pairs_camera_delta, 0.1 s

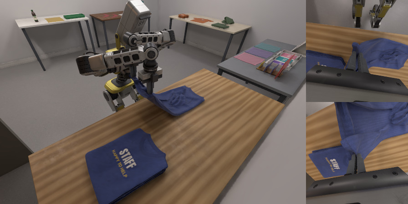R -15 -60 762, -2 76 65, 83 -34 43, 4. L -119 -164 879, -2 75 66, 83 -35 43, 8. Base. Camera 1540, 2 -76 -65

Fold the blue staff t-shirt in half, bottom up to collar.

R: position x=-1 y=-15 z=-15 rotation rx=+0.0 ry=+0.1 rz=+0.0 grip=-2 | L: position x=-2 y=-15 z=-15 grip=-1
